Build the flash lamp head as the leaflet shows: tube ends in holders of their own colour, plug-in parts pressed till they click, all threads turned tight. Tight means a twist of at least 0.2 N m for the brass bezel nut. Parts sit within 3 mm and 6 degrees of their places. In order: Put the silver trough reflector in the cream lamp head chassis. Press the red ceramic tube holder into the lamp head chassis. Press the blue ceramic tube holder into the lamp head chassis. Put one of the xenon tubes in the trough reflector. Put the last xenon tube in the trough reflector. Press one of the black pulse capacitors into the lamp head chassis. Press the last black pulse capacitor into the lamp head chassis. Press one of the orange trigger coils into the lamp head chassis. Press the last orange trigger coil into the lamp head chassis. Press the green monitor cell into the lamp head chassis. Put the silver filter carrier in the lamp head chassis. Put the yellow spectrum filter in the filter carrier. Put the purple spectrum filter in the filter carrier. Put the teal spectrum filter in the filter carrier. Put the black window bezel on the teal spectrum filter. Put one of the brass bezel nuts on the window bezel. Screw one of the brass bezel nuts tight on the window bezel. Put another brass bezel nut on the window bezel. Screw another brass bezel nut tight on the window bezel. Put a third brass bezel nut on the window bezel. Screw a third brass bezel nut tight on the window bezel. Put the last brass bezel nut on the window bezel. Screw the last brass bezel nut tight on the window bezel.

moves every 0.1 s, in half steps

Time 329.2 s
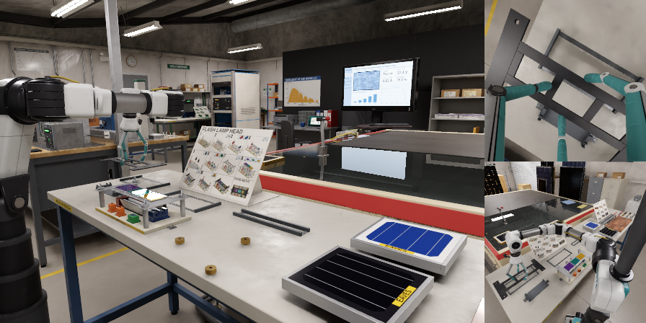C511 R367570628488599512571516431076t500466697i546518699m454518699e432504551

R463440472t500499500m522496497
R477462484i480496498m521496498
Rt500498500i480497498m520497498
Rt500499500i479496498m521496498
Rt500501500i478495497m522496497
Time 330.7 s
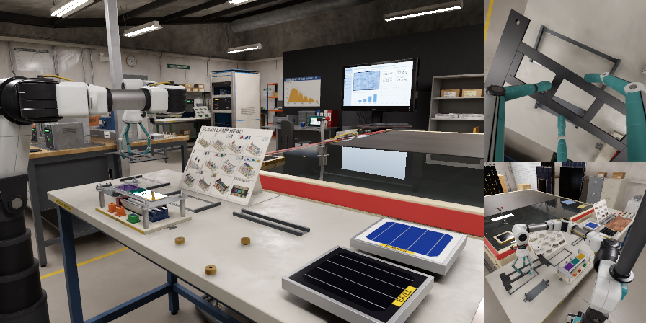C511 R374561618490599512563516424076t500465697i546518699m454518699e438501537

B500499433
B500499427
Ri479496498 B500500422
Rt500499500m521496498 B500500419
Ri480496498 B500500418
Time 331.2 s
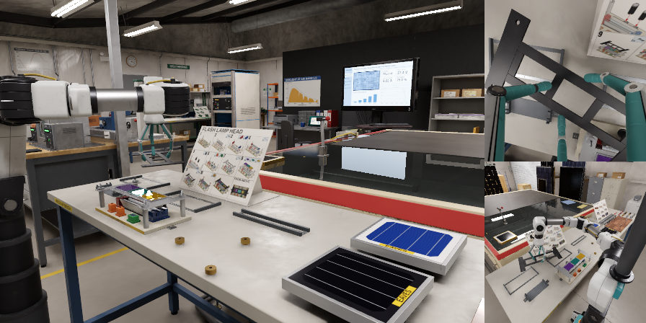C511 R408561595493599515539516409076t500466697i546518699m454518699e445501502

Ri480497498m520497498 B500500418
Ri479496497m522496497 B500500418
Rt500501500i478496497 B500500421
B500500426
B500500432
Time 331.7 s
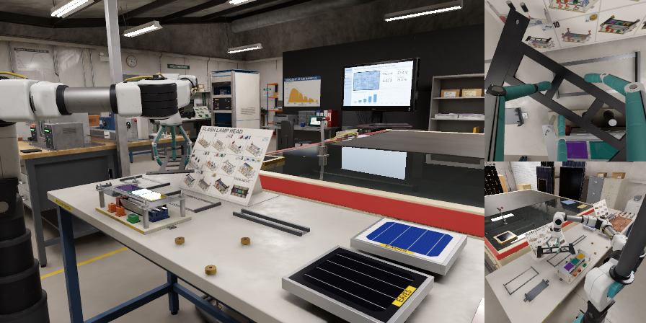C511 R433560563498599516511516402076t500465697i546518699m454518699e442501464

B501499439
B501499447
Rt500499500i479496498m521496498 B500500456
B499500466
Ri480497498m520497498 B500500477
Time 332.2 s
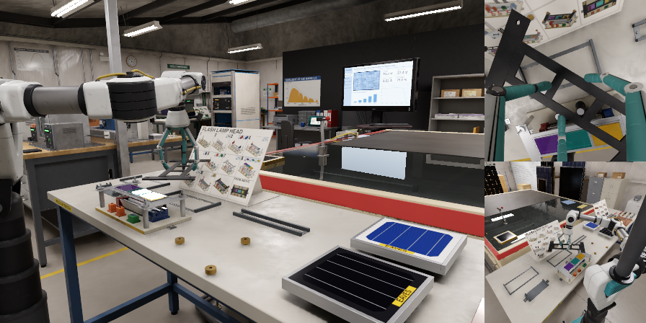C511 R444560540501599516493516402076t500465697i546518699m454518699e435501441

Ri479496497m522496497 B500500488
Rt500501500i478495497
hold
hold
hold
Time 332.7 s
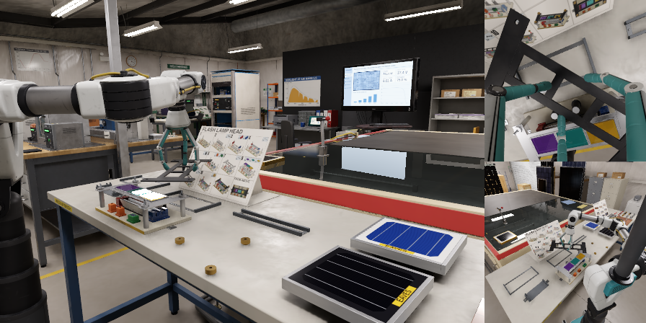C511 R445560538501599516491516402075t500466697i546518699m454518699e434501439

R498498500
Rt500499500i479496498m521496498
Ri480497498m520497498
R490498499500496500500t500498500
R480498494500488500500t500499500i479496498m521496498
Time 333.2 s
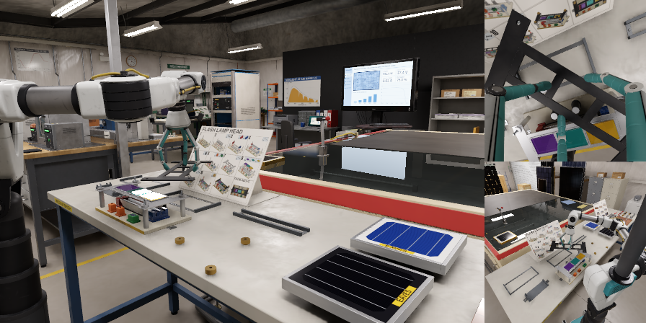C511 R445561538501599516491516402076t500465697i546518699m454518699e434501439

R461498488498476500500t500501500i478496497m522496497
R446498481498462500500i478495497
R428500473496452500500
R419502468498442500500
R411506465498438500500
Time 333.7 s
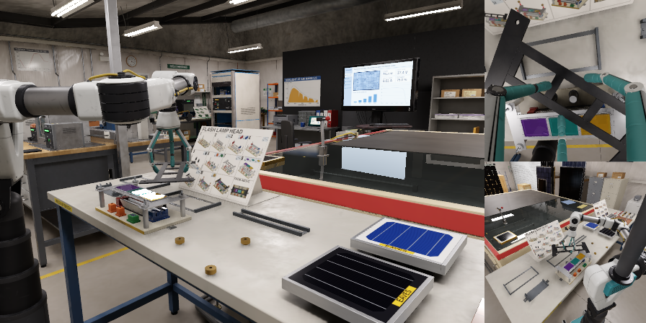C511 R434561533498599515516515402076t500465697i546518699m454518699e433502435

R407506463498436502500i478496498
R407508465500436502500t500499500i479496498m521496498
R409510465500436502500
R415516467500440502500
R422520472500448502500
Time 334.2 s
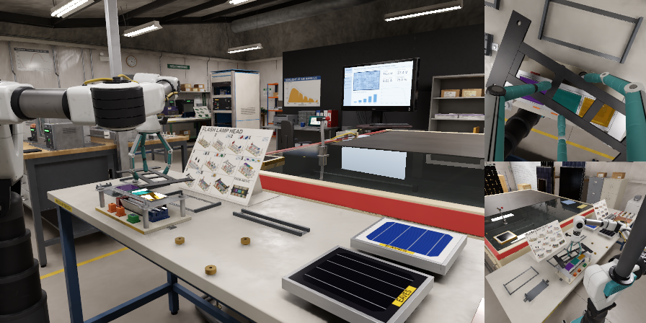C511 R416564526491599513556515419076t500465697i546518699m454518699e432505430

R440526480500460502500t500501500i478496497m522496497
R459530488500474502500
R475526493500484502500
hold
hold
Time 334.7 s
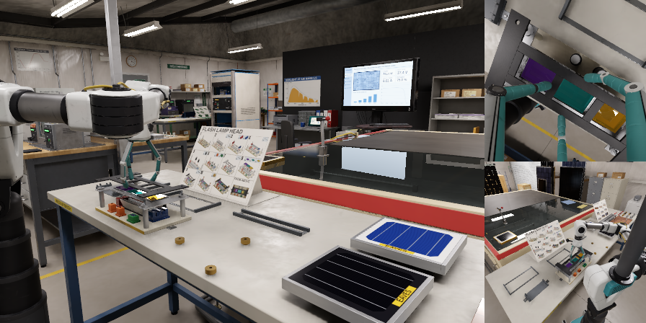C511 R408569523488599511571516431076t500466697i546518699m454518699e432509428

Ri479496498
Rt500499500m521496498
R498498502
Rm521497498
R498504502502500500500m522496497
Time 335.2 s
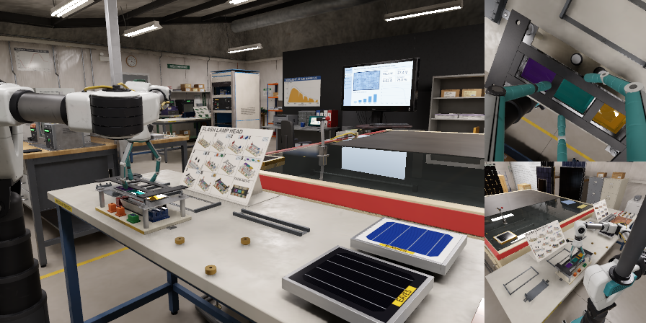C511 R408570522488599511571516432076t500465697i546518699m454518699e432509428

R498508502504500500500t500501500i478496497
R498512500
R498510500
R498506502
hold
